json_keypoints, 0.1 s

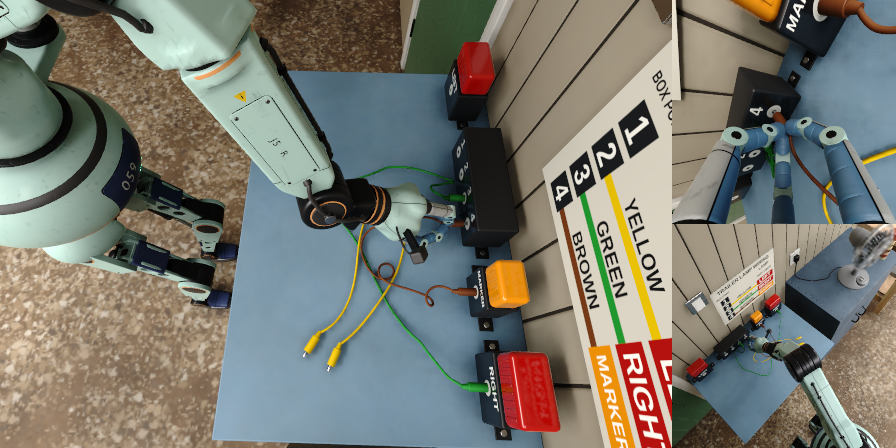R 673 -107 49, 83 10 -55, -56 10 -82, 2, tips 0 -7 144, 9 4 145, -9 3 145. Base. Camera 492 -363 628, -1 39 -92, 100 4 0
{"arm": {"points": [574.1, -119.3, 115.3, 679.4, -107.9, 57.9, 667.3, -105.7, 40.2], "thumb": [0.0, -6.5, 143.8], "index": [9.5, 3.8, 145.1], "middle": [-9.0, 3.4, 144.9]}, "base": [0.0, 0.0, 0.000]}

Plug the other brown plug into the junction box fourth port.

{"arm": {"points": [578.2, -118.6, 115.2, 683.2, -107.2, 57.4, 672.0, -105.1, 40.9], "thumb": [0.0, -3.2, 142.0], "index": [1.1, 0.5, 140.8], "middle": [0.1, 0.1, 139.9]}, "base": [0.1, 0.0, 0.000]}
